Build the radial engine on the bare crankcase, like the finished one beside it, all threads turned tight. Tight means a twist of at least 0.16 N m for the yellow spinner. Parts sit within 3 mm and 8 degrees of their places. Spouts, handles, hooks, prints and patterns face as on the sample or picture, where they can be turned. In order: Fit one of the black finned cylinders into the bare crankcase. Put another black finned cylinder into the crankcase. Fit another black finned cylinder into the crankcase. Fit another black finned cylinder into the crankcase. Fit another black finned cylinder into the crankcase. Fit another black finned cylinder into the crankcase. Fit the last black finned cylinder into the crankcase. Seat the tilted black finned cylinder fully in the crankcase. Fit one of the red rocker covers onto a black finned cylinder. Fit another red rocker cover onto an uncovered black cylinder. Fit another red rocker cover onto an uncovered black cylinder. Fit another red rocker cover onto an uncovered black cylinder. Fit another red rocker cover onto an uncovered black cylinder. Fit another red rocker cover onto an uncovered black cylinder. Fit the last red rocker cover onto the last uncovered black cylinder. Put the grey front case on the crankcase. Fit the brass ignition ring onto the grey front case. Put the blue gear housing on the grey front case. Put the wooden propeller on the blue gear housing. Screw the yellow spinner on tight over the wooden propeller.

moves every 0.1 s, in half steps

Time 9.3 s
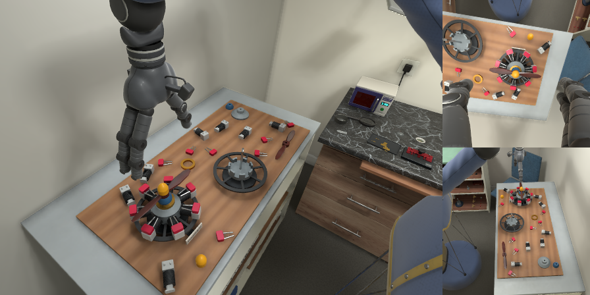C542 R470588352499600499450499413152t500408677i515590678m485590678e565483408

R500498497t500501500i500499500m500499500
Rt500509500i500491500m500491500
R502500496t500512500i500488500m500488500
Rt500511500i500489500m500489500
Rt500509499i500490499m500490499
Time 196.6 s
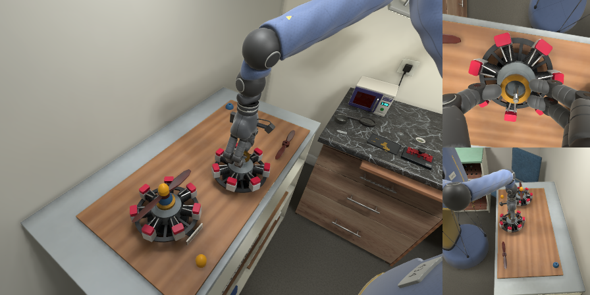C542 R522641397500600500450500414043t500464660i515530660m485530660e617513427

hold
hold
R498500497504500499500
R496500495509500498500
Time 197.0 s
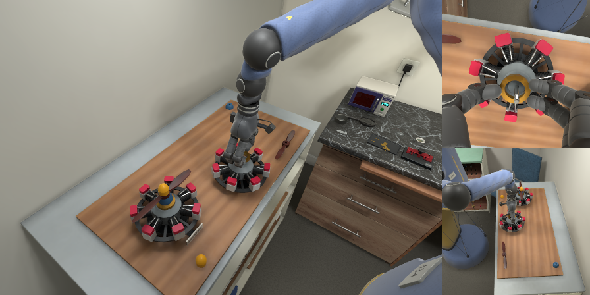C542 R522641397500600501450501414043t500464660i515529660m485529660e617513427

R498502494
R499502496503500498500
R500506497
R500506497
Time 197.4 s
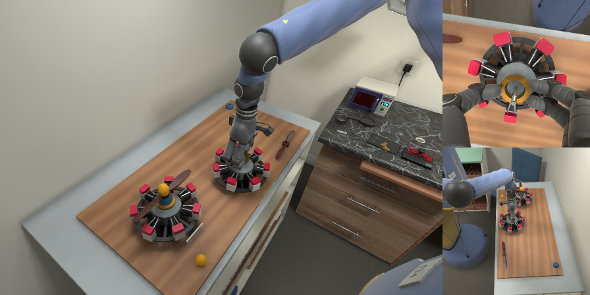C542 R522642397501600504450504414043t500464661i515529660m485529660e613513427

hold
R500498497
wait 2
R499502496
R499508496
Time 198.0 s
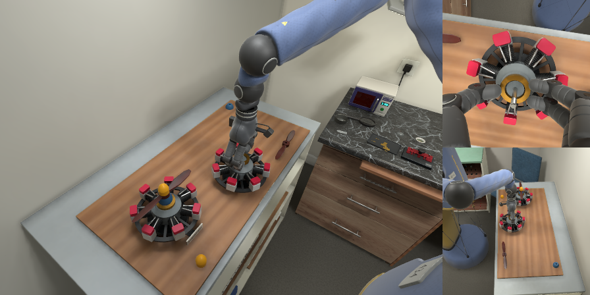C542 R522644397501600504450504414043t500464661i515529660m485529660e613513427

R500510497
R499508498
hold
hold
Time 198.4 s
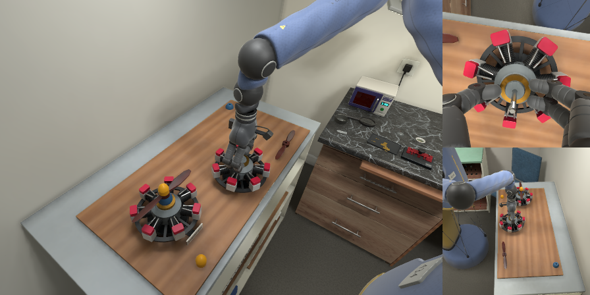C542 R522645397501600504450504414043t500464660i515529660m485529660e612515428

Rt500504499i500496498m500496498
R500498497t500501499i500499499m500499499
R500496497t500499501i500501500m500501500
R500494497t500498502i500503500m500503500
